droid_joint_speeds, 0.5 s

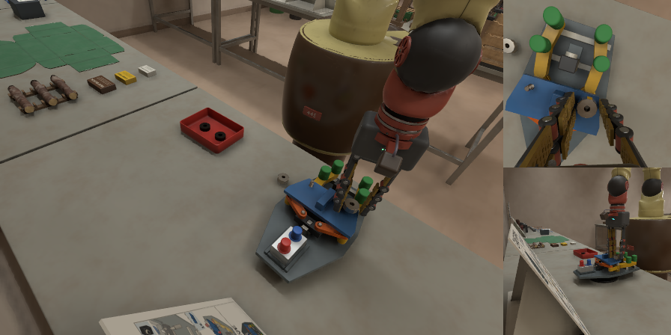R joints -27 18 40 92 0 29 -168, 499 240 119, 0 0 -100, -26 97 0, 36. Torso joints 273. Base. Camera 888 255 504, -60 -39 -70, -61 79 8

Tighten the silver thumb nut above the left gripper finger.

[0.00, 0.00, 0.00, 0.00, 0.00, 0.00, 0.00, 0.87, 0.000, 0.000, 0.000, 0.000]
